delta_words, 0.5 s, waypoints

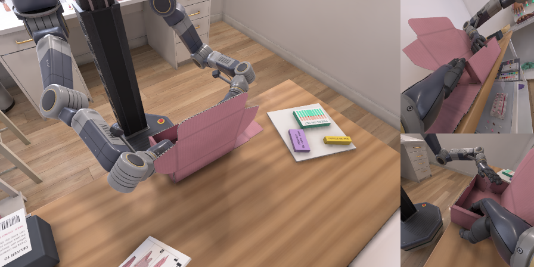R -120 614 413, -25 89 38, 78 -5 63, 30, tips 16 24 124, 21 69 126, 4 70 125, -12 74 121, -28 72 109. L 79 639 555, -32 82 -47, 23 55 80, 28, tips 49 -105 74, 27 -143 97, 5 -153 102, -18 -145 97, -40 -123 85. Base. Camera 639, 2 77 63, 100 -2 0

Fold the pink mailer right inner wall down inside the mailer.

R left 6 up 17 away 1 tipnear 1 cw 1 close 1t500500500i500500500m500500500r498507503l500500500 L right 10 up 32 away 13 tipaway 3 tipright 2 open 2t506501501i500500500m500500500r500501500 B500500500
